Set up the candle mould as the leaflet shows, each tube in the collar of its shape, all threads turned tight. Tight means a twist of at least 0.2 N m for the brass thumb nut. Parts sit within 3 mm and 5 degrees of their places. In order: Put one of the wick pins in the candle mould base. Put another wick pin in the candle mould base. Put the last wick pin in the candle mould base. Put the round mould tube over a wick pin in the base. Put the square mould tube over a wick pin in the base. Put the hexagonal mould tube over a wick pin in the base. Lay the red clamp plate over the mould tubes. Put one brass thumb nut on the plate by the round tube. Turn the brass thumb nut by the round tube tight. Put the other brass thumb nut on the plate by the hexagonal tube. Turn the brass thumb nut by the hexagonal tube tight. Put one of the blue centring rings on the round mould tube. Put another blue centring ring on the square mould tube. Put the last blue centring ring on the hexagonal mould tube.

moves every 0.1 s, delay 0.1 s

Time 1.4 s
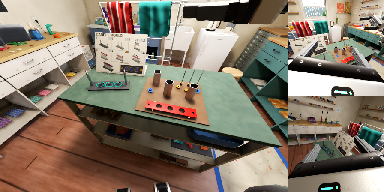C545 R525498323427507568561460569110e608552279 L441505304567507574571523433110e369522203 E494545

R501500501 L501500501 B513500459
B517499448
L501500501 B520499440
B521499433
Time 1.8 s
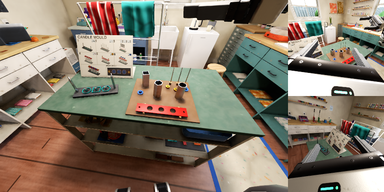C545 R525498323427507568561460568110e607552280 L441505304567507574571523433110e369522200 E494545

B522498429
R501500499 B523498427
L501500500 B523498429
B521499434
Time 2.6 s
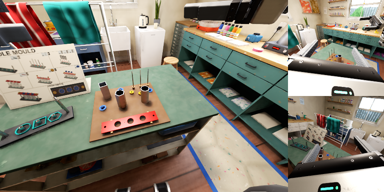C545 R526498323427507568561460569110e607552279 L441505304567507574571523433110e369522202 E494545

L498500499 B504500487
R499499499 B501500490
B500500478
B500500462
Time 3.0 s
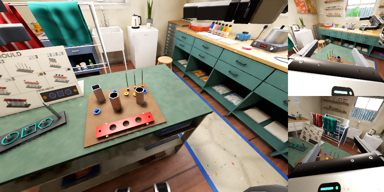C545 R525498323427507568561460569110e608552278 L441505304567507574571523433110e369522204 E494545

B500500455
L501500500 B500500461
R500500500 B500500477
hold
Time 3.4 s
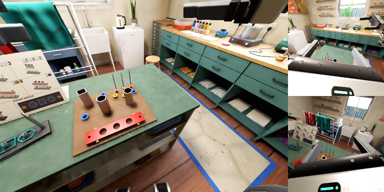C545 R525498323427507568561460569110e607552279 L441505304567507574571523433110e369522203 E494545

hold
R499500500
hold
hold
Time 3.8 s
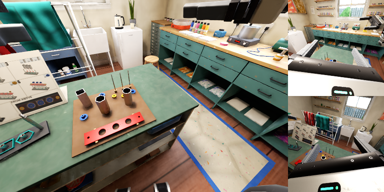C545 R525498323427507568561460569110e608552278 L441505304567507574571523433110e369522204 E494545

hold
E510498
E534495
E567490
E598485
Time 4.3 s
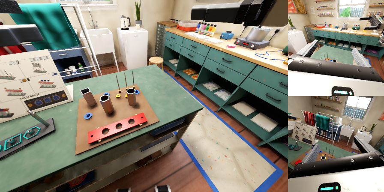C545 R532499320433507574566460564110e612552269 L447506308573507568565523428110e367522214 E499544

E619481
E624480
E613482
E587486
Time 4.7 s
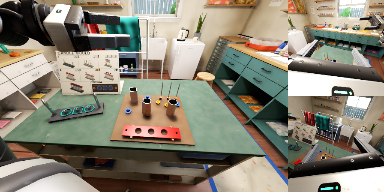C541 R567500295471507595587460530110e617553215 L485507320595507531529523407110e373524268 E524540

E552492
hold
hold
hold
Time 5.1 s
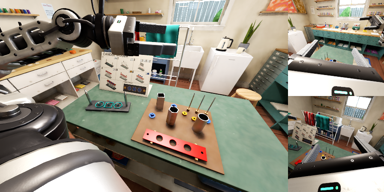C538 R584501270500507600591460503110e608554179 L512508318600507501500523403110e390525303 E541538

hold
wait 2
L509510506498500503460
L519520512496499507460
L527528515495499510460e524505537
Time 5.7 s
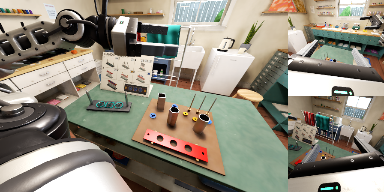C538 R584501270501507600591460502110e608555178 L514510319600509501499522402101e392524305 E541538

L530532518494499511465
L532534522494498511500e544546551
L533536524493497512500
L534536523493497513500
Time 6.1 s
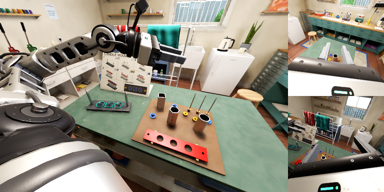C538 R584501270501507600592460502110e608554178 L526521326597523501497514401036e407535324 E541538

L535537522493497513500
L531534520494494512500
L525528518495489510500
L521524517496485509500
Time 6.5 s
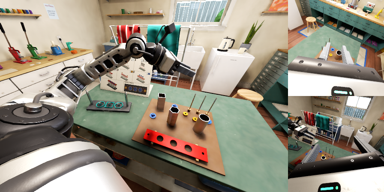C538 R584501270501507600592460502110e607554178 L543539336590543503502502400036e429549335 E541538

L520522517497484508500
L520522517497483508500
L520522516496483508500
L519522516496483507500
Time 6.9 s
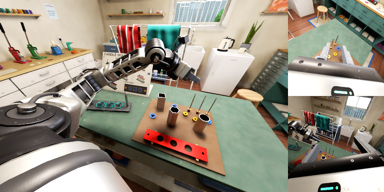C538 R584501270501507600591460502110e607554178 L551549343583553518522498402036e443552339 E541538

L518522516496483507500
L518522515496484508500
L519522515496484508500
L518521514497484507500
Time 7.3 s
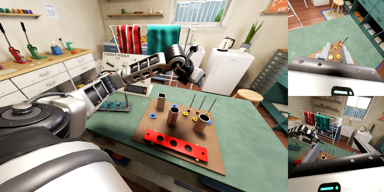C538 R584501270501507600591460502110e607554178 L561560351567565535549496413036e459554339 E541538

L516520513497485507500
L513518511497487506500
L509516508497489505500
L505513505498492503500
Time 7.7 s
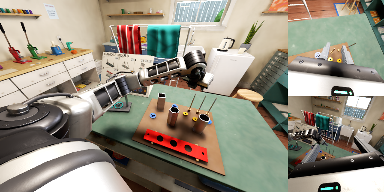C538 R584501270501507600592460502110e607554178 L568568356552573544566498425036e473554337 E541538

L502510502499495502500
L500507500
L500502500500499501500
hold
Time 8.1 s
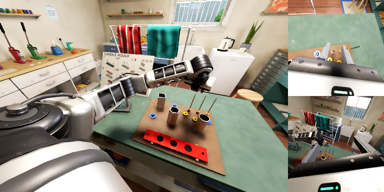C538 R584501270501507600592460502110e607554178 L570573357543577547574500433036e477555336 E541538

hold
hold
L500509500
L500518501500500499500
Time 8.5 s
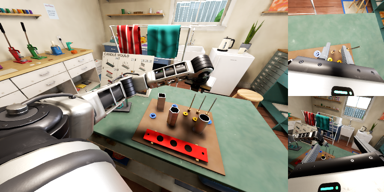C538 R584501270501507600592460502110e607554178 L570574358543577548574500433036e478554336 E541538

L500522501
L500521500
L500518500
L500514500
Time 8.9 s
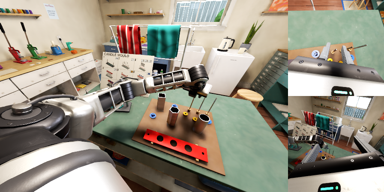C538 R584501270501507600592460502110e607554178 L570583358543576548574500433036e476558335 E541538

L500511500
L500508500
L500504500
hold
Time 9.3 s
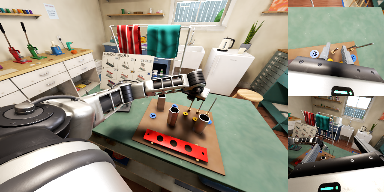C538 R584501270501507600592460502110e607554178 L570587358543576548574500433036e475561334 E541538

hold
L500500500500500500464
hold
hold
hold
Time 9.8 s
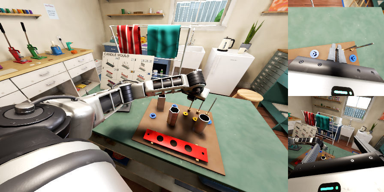C538 R584501270501507600592460502110e607554178 L570588358543576548574500433004e475561334 E541538

hold
hold
L500491499
L500481499
L500474500
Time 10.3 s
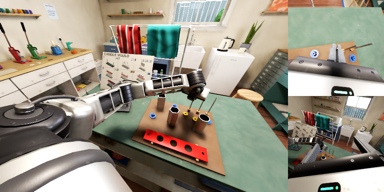C538 R584501270501507600592460502110e607554178 L570586358543576548575500433004e475560334 E541538

L497472500
L482475499500498500500
L464482499500495500500
L452492499500492500500
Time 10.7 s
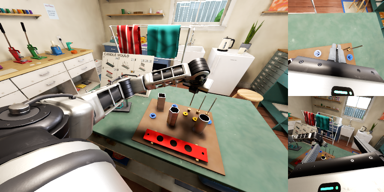C538 R584501270501507600592460502110e607554178 L566575358543576548575500434004e474556336 E541538

L448499499500491500500
L446502499500491501500
L446502499500491501500
L446503499499491501500
